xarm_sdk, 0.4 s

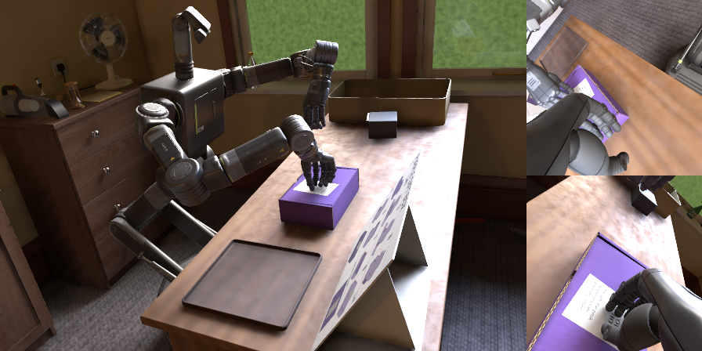R 547 -158 869, 0 -3 -100, 15 99 -3, 15, tips 15 32 124, 21 61 125, 4 62 125, -13 63 122, -27 65 109. L 483 82 974, 6 25 -97, 23 94 26, 29, tips 15 -25 124, 21 -68 125, 4 -69 125, -12 -70 122, -28 -71 110. Base. Camera 931 -1202 1446, -42 80 -43, 90 41 -12
right.set_servo_cartesian([546.8, -158.3, 868.7, -178.3, 0.2, 171.2])
right.set_gripper_position(131)
right.move_thumb(14.9, 31.6, 123.8)
right.move_index(21.1, 61.2, 125.2)
right.move_middle(3.7, 61.6, 124.9)
right.move_ring(-12.7, 62.8, 121.6)
right.move_little(-27.1, 64.7, 109.4)
left.set_servo_cartesian([482.5, 81.9, 973.9, 164.9, 0.1, 166.1])
left.set_gripper_position(255)
left.move_thumb(14.8, -24.8, 123.9)
left.move_index(20.6, -68.5, 125.2)
left.move_middle(4.1, -68.9, 125.0)
left.move_ring(-12.5, -69.7, 121.6)
left.move_little(-27.5, -70.9, 109.5)
base.move(0.0, 0.0, 0.0)

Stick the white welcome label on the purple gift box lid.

right.set_servo_cartesian([513.6, -156.6, 877.2, -178.0, 0.1, 171.2])
right.set_gripper_position(139)
right.move_thumb(14.8, 31.5, 123.9)
right.move_index(21.0, 61.9, 125.6)
right.move_middle(3.6, 62.3, 125.2)
right.move_ring(-12.9, 62.1, 121.6)
right.move_little(-27.1, 64.8, 109.4)
left.set_servo_cartesian([483.8, 81.3, 972.9, 165.0, 0.0, 166.1])
left.set_gripper_position(254)
left.move_middle(4.0, -69.7, 125.0)
left.move_ring(-12.5, -69.3, 121.7)
left.move_little(-27.5, -70.4, 109.4)
base.move(0.0, -0.2, 0.0)
